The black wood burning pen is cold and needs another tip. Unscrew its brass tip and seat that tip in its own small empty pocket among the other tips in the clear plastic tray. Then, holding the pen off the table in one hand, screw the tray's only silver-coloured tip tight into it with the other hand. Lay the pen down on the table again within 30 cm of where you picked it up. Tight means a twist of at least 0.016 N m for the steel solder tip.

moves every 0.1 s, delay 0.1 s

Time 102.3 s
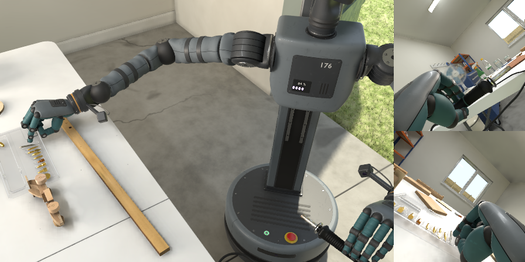C542 R390684449439571465439430464000t521544581i517548624m506544575r490540566l478539560e479663525 L578675358442557442546582535015t515470624i520439626m503440626r488442622l472443609e672667430

hold
hold
R502501506 Lt500480493i500511496
R503504511
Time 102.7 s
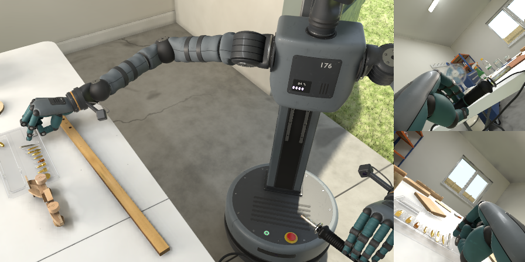C542 R390683448439571465439430464000t521544581i517548624m506544575r490540566l478539560e478662525 L578675358442558442546582535015t515470624i520439626m503440626r488442622l472443609e672667431

R504505511
R503505508
R502504505
R501503503
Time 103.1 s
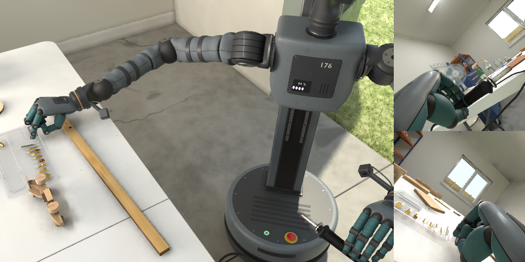C542 R391685453439571465439430464000t521544581i517548624m506544575r490540566l478539560e481664528 L578675358442557442546582535015t515470624i521439625m503440626r488442622l472443609e672667431

R501503502
R501502501
R502501501
R504500502i499503501
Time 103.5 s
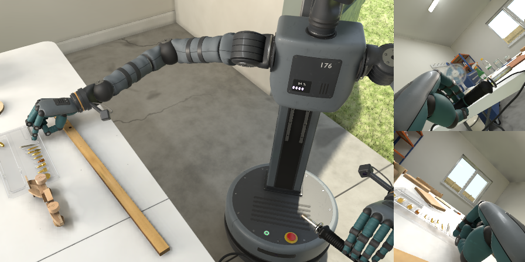C542 R391687453439571465439430464000t521544581i517548624m506544575r490540566l478539560e481665528 L578675358442557442546582535015t515470624i521439625m503440626r488442622l472443609e672667430

R506499503
R506499503i499502501
R507499503i500497499
R507498503
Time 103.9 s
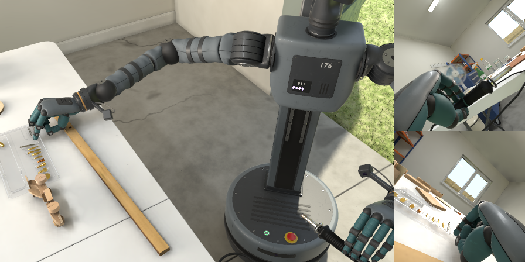C542 R393687454439571465439430464000t521544581i517552626m506544575r490540566l478539560e482666530 L578675358442557442546582535015t515470624i521439625m503440626r488442622l472443609e672667430

R507498502i500498500
R507499503i500501501
R508499503i500500501
R508499502i500498499
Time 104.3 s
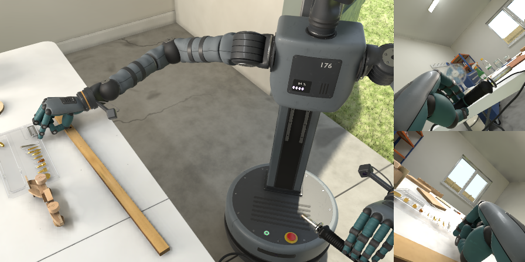C542 R396687455439571465439430464000t521544581i517550625m506544575r490540566l478539560e483666532 L578675358442557442546582535015t515470624i521439625m503440626r488442622l472443609e672667430

R507499503
R507499503
R507499503
R506498502i500502501
